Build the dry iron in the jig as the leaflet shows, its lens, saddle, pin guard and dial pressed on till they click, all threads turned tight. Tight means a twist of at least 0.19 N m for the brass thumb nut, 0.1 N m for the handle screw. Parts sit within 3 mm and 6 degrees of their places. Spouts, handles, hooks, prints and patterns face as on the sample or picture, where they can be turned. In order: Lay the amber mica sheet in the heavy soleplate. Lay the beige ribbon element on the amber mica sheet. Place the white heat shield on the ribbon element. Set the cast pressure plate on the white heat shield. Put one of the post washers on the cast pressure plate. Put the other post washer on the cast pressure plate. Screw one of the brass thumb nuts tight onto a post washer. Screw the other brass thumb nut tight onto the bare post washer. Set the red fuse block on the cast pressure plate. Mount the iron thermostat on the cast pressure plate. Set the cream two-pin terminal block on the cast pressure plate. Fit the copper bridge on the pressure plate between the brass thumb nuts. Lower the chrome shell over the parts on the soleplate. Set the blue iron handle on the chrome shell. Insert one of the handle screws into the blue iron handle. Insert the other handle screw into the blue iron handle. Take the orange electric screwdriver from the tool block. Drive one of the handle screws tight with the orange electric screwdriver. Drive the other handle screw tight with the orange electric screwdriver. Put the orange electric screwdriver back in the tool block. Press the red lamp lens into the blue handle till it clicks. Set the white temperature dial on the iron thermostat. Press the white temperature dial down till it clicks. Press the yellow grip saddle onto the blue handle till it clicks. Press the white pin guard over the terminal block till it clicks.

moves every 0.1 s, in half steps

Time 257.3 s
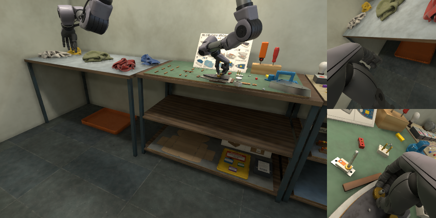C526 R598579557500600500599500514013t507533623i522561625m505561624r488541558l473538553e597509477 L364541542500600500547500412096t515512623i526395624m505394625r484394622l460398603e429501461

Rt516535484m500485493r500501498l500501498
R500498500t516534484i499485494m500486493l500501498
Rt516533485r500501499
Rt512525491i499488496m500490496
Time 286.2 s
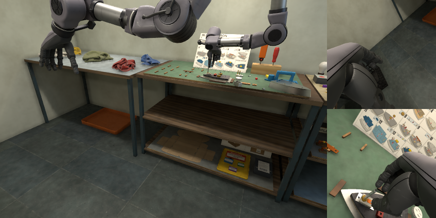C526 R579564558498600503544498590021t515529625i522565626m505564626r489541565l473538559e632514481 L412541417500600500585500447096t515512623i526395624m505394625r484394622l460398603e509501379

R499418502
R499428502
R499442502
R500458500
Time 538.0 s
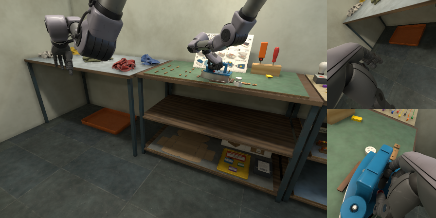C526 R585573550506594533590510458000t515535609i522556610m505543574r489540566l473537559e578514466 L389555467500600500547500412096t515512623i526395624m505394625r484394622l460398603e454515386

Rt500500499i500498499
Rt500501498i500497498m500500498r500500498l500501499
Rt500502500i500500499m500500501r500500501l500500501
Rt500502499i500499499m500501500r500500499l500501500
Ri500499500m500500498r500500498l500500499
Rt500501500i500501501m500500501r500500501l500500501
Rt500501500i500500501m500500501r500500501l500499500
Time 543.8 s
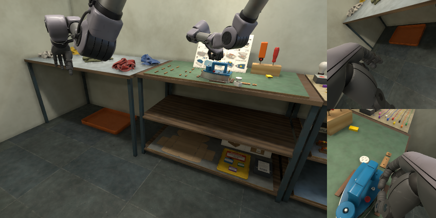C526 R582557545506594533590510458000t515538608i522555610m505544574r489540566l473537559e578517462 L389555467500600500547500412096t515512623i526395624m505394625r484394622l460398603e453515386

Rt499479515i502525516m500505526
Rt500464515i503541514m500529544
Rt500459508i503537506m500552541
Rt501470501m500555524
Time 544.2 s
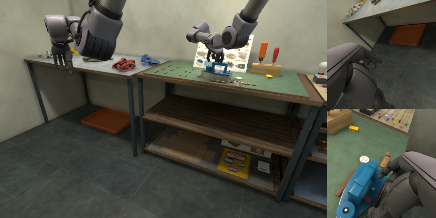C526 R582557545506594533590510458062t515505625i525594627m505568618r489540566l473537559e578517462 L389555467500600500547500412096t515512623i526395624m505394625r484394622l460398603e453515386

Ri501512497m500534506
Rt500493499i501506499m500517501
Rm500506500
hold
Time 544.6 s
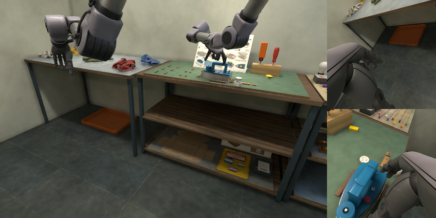C526 R582557545506594533590510458096t515488623i526606624m505605626r489540566l473537559e578517462 L389555467500600500547500412096t515512623i526395624m505394625r484394622l460398603e453515386

R500494500t500502501i499493502m500497500
R502478501t500506501i499490501m500493500
R514464502498492499500t500509502i499488501m500490500
R547464503495474496500t500511501i499490500m500489500
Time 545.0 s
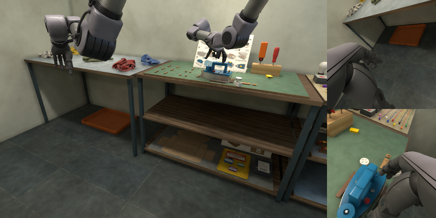C526 R583553545505594533591510459090t515492624i525595626m505599625r489540566l473537559e579517462 L389555467500600500547500412096t515512623i526395624m505394625r484394622l460398603e453515386

R580474503490454493500t500511501i499490500m500489500
R598488500488440490500t500508500i499490500m500489500
R602496501486432490500i499491500m500489500
R595504503484430489500t500502498i500497500m500495500
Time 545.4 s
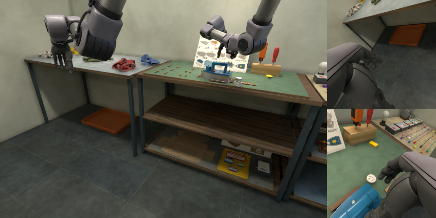C526 R602550545498597526600502498065t515504625i524583626m505585625r489540566l473537559e598522456 L389555467500600500547500412096t515512623i526395624m505394625r484394622l460398603e453515386

R588510505484432489500t500504499i500497500m500495500
R582522503486430490500t500508500
R577536502486432492500i500496499m500495499
R566554501486432492500t500501500i500500499m500499500
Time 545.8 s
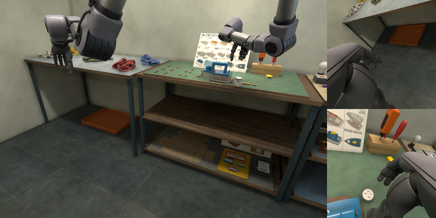C526 R619554545496599513589498546055t515510625i523580626m505580625r489540566l473537559e624520450 L389555467500600500547500412096t515512623i526395624m505394625r484394622l460398603e453515386

R555564504488436492500t500501500
R541568502490446493500t500507499i500497500m500497499
R535568502492452493500t502526496i499487499m500488497r500501498l500501498
R527558502493464496500t500501500i500500501m500501500r500500501l500501500
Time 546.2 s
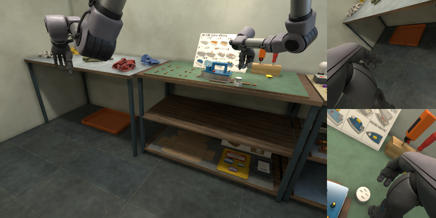C526 R629568545498600503562499579041t515519624i523576625m505575624r489540565l473537559e637516445 L389555467500600500547500412096t515512623i526395624m505394625r484394622l460398603e453515386

R523546500495474496500r500500501l500500501
R515530500499486498500
R509518498498492499500
R502510499
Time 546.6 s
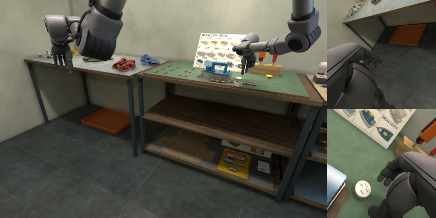C526 R632575545500600500551500586051t515514624i523580626m505580625r489540566l473537560e638515444 L389555467500600500547500412096t515512623i526395624m505394625r484394622l460398603e453515386

R502504501500498500500
hold
R500500500
hold
hold
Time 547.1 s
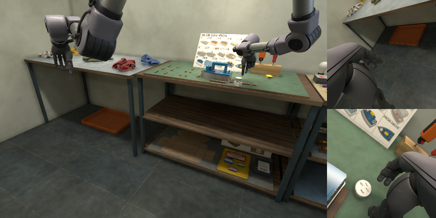C526 R632575545500600500550500587052t515513624i523580626m505580625r489540566l473537560e639515444 L389555467500600500547500412096t515512623i526395624m505394625r484394622l460398603e453515386

R491510510
R485522523
R479530529500498500500
R482532526
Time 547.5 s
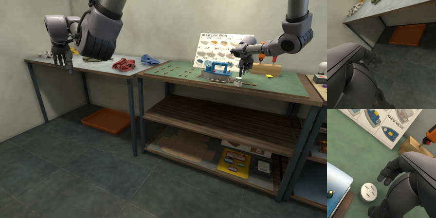C526 R630579549500600500550500587052t515513624i523580626m505580625r489540566l473537560e632517447 L389555467500600500547500412096t515512623i526395624m505394625r484394622l460398603e454515386

R490532514
R496526505
R500522500
R500516500
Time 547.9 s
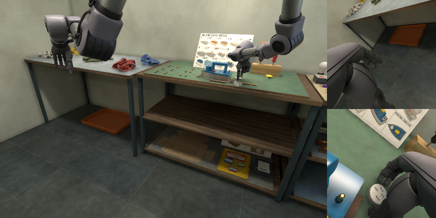C526 R628585551500600499549501587052t515513624i523580626m505580625r489540566l473537560e627519450 L389555467500600500547500412096t515512623i526395624m505394625r484394622l460398603e454515386

hold
hold
R500502500i500501499
Rt500505500i500496499m500497500
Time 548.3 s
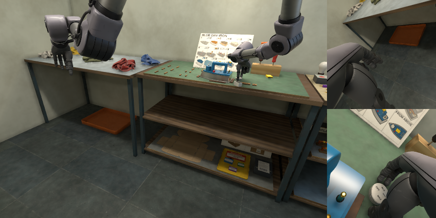C526 R628586551500600500549500587051t515513624i523579625m505580625r489540566l473537560e626519450 L389555467500600500547500412096t515512623i526395624m505394625r484394622l460398603e453515386

Rt500509500i499493500m500493500
Rt500511500i499490500m500490500
Rt500511500i499490500m500489500
Rt501517496i499492498m500493498r500500498l500500499
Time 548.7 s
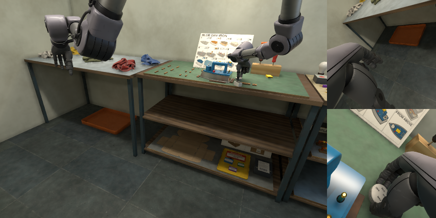C526 R628586551500600500549500587034t515521625i523570625m505570625r489540566l473537560e626519450 L389555467500600500547500412096t515512623i526395624m505394625r484394622l460398603e453515386

Rt504534488i499485496m500486495r500500497l500500497
Rt506547478i498479493m500480491
Ri498478493m500479491r500500497
R500496500t505544479i498475492m500476490r500500497l500500498
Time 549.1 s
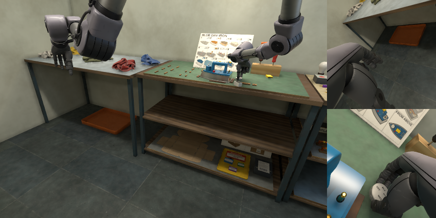C526 R628586551500600500549500587030t515525624i523570625m505571625r489540563l473537557e626519450 L389555467500600500547500412096t515512623i526395624m505394625r484394622l460398603e453515386

R500486500l500500498
R500476500r500500497l500500498
R502466501t506540483i498478493m500479492l500500498
R500468500t505534486i499482494m500482493r500501497l500501498
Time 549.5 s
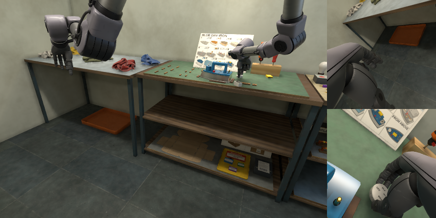C526 R629580551500600500549500587030t514525624i522569625m505571625r489540559l473538554e629518449 L389555467500600500547500412096t515512623i526395624m505394625r484394622l460398603e453515386

R500478500t505529490i499485496m500485495r500501497l500501498
R500488500t504524493i499487497m500487496l500501498
Rt503516496i499491498m500490497r500501498l500501498
R500498500t502515496m500491497
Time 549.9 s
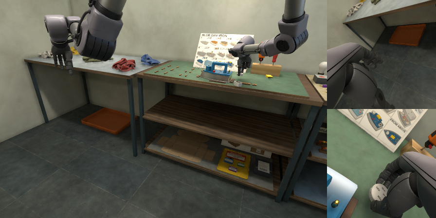C526 R628578551500600500549500587032t515524624i523570625m505571625r488541556l473539552e630517449 L389555467500600500547500412096t515512623i526395624m505394625r484394622l460398603e453515386

R500498500t502517496r500502499l500501499
Rt503525492i499487496m500487495l500501499
Rt503532489i499483495m500484494
Rt504534488m500483494
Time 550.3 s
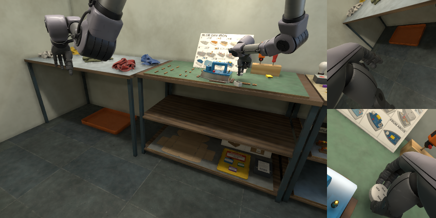C526 R628578551500600500549500587031t515524624i522569625m505570625r488543555l472540551e631517449 L389555467500600500547500412096t515512623i526395624m505394625r484394622l460398603e453515386

R496492501500498500500t504535487i499482495m500483494
R489478503500496500500
R480456505500492500500
R471436506500486500500
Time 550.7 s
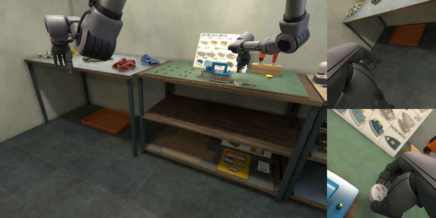C526 R625571552500600500545500589031t515524624i522569625m505570625r488543555l472540551e632517449 L389555467500600500547500412096t515512623i526395624m505394625r484394622l460398603e453515386

R460422509499480502500t504533488i499483495
R449420512499478502500
R435430514501476502500t504537486i498481494m500481493
R418448516501474502500t505538485i498480494m500480492
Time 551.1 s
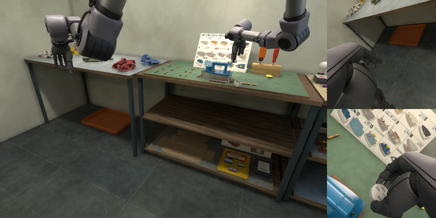C526 R614556554499600501530500595031t514524624i522569625m505570625r488543555l472540551e633515452 L389555467500600500547500412096t515512623i526395624m505394625r484394622l460398603e453515386

R409472517499474502500t504537485m500481492
R403490519499474502500t505536486i499481494
R411502520499478502500t504535487i499482494m500482493
R420510516499482502500t504528491i499486496m500486495
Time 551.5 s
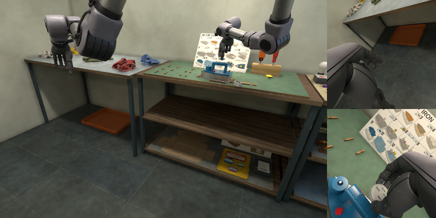C526 R594554558498600500513501599031t514524624i522569625m505570625r488543555l472540551e618519456 L389555467500600500547500412096t515512623i526395624m505394625r484394622l460398603e453515386

R436512512501486502500t503526492i499487496m500487495
R449514510502490501500
R465512506500494500500i499487497m500487496
R478508504500496500500
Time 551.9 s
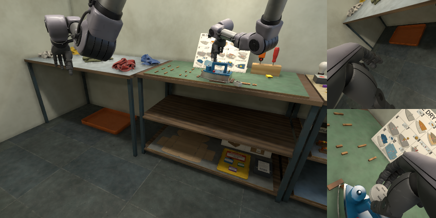C526 R585556560498600500506500600031t514524624i522569625m505570625r488543555l472540551e607520458 L389555467500600500547500412096t515512623i526395624m505394625r484394622l460398603e454515386

R489506503t504529491i499486496m500486495
Ri499485496
R498502499t504530490i499484495m500484494
Rt504534487i499482494m500482493
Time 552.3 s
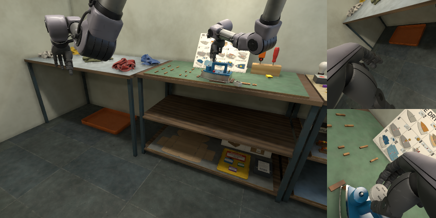C526 R584557561498600500506500600031t515524624i522569625m505570625r488543555l472540551e606520458 L389555467500600500547500412096t515512623i526395624m505394625r484394622l460398603e453515386

Rt505538485i498480494m500480492
Rt505540483i498479493m500479491
Rt506541483
R492506500t506540483
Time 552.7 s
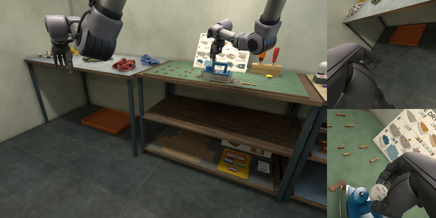C526 R583557561498600500506500600030t514524624i522569625m505570625r488543555l472540551e606520458 L389555467500600500547500412096t515512623i526395624m505394625r484394622l460398603e453515386

R478512498t505538484i498480493m500480491
R468520497t505536486i499482494m500482492
R466526494499502502500t506534487m500482493
R474530495t508535487
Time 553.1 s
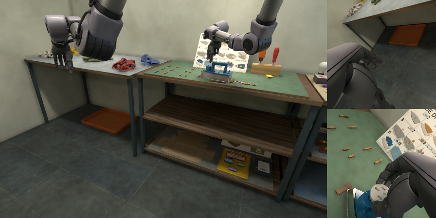C526 R578560561497600500506501600031t514524624i522569625m505570624r488543555l472540551e601521458 L389555468500600500547500412096t515512623i526395624m505394625r484394622l460398603e454515386

R489530495t507538485i498480494m500480494
R500516500t506539484m500480493
R501510502
R500508500t505537486i499481494m500481493
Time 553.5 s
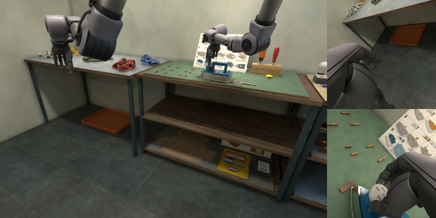C526 R577563561497600500507500600031t515524624i522569625m505570625r488543555l472540551e599521458 L389555467500600500547500412096t515512623i526395624m505394625r484394622l460398603e453515386

R501508498t504534487i499482494m500483493
R500508500t504533489i499483495
R500508500t503530490i499485495m500485494
Ri499485496
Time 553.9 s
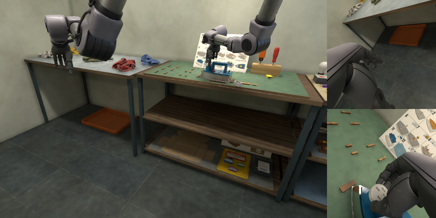C526 R577564561497600500507500600031t515523624i522568625m505570625r488543555l472540551e599521457 L389555468500600500547500412096t515512623i526395624m505394625r484394622l460398603e453515386

Rt503528491i499486496m500487495
Rt504532489i499485495m500485494
Rt504535488i499483495m500483494
Rt504537486i499482494m500482493
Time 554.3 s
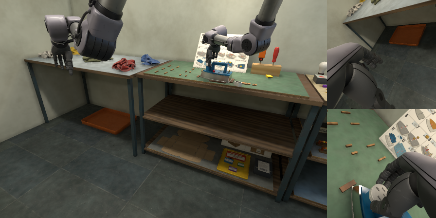C526 R577564561497600500507500600031t515523624i522569625m505570625r488543555l472540551e599521457 L389555467500600500547500412096t515512623i526395624m505394625r484394622l460398603e453515386

Rt504538485i499481494
hold
R500506500500496500500
Rt502520495i499491498m500490497
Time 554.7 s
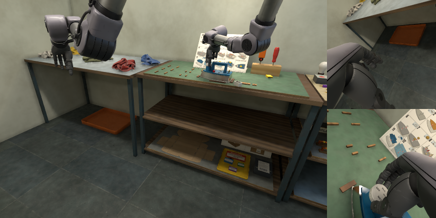C526 R577564561497600500505500600031t514523624i522568625m505570625r488543555l472540551e599521457 L389555467500600500547500412096t515512623i526395624m505394625r484394622l460398603e453515386

Rt501500500i500501500m500499500
Rm500501500
Rt501500500i500501500
Rt500500499i500501500m500501500
